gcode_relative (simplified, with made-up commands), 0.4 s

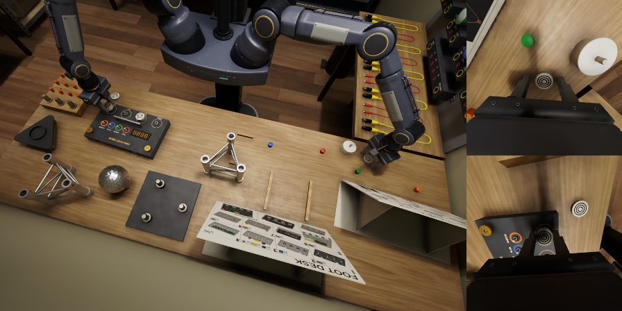R 388 -393 64, 1 -1 -100, -100 6 -1, 35. L 312 729 15, 0 0 -100, -81 -58 0, 57. Base. Camera 811 242 858, -39 -7 -92, -25 97 3

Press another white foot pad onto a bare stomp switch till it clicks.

T1 G91 G1 X0.1 Y-0.4 Z11.8 A0.0 B0.0 C0.0 S0.6
T2 G91 G1 X0.1 Y-0.2 Z-0.5 A0.0 B0.0 C0.0 S17.0
